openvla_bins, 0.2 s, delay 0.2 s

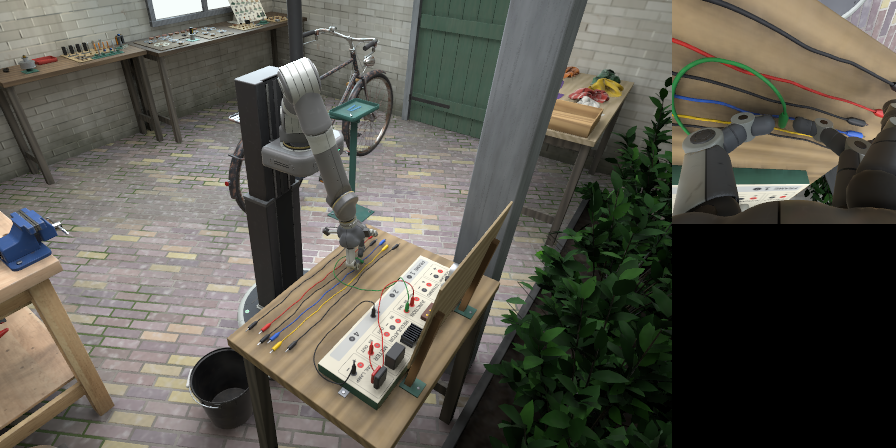R 84 128 1563, 23 74 63, 31 -67 68, 22, tips 0 -24 158, 30 124 157, 0 21 160, -30 125 157. Base. Camera 1039, 1 -81 -59

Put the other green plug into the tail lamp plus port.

128 128 128 128 128 128 18 128 129 128 128 128 128 128 127 128 128 128 128 128 128 128
